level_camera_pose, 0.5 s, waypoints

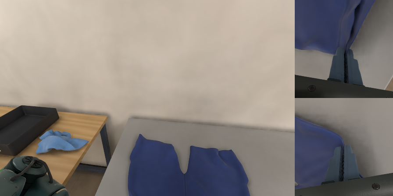R 307 610 153, 4 94 35, -14 35 -93, 4. L -39 611 199, 9 83 54, -11 55 -83, 3. Base. Head 9 29. Camera 831, 0 48 88, 100 0 0
R577653288504594535486535407004 L490653300509583554489555417003 B500500500 E500500

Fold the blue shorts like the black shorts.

R576657283504594534487534407006 L489657295509584553488554417000
